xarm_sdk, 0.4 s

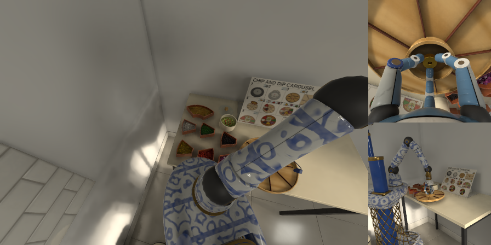R 122 -372 63, -1 0 -100, 40 92 0, 28, tips 0 -22 146, 19 11 147, -19 11 147. Base. Camera 9 131 775, 55 -16 -82, -27 -96 0
arm.set_servo_cartesian([121.5, -372.5, 62.5, 180.0, -0.5, 156.5])
arm.set_gripper_position(166)
arm.move_thumb(0.0, -21.8, 146.5)
arm.move_index(18.8, 10.5, 146.7)
arm.move_middle(-19.1, 11.5, 146.8)
base.move(0.0, 0.0, 0.0)

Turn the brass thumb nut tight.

arm.set_servo_cartesian([121.6, -372.2, 61.7, 179.9, -0.5, 111.4])
arm.set_gripper_position(60)
arm.move_thumb(0.0, -6.6, 139.2)
arm.move_index(-1.8, 0.1, 135.1)
arm.move_middle(0.7, -0.5, 135.4)
base.move(0.1, 0.1, 0.0)
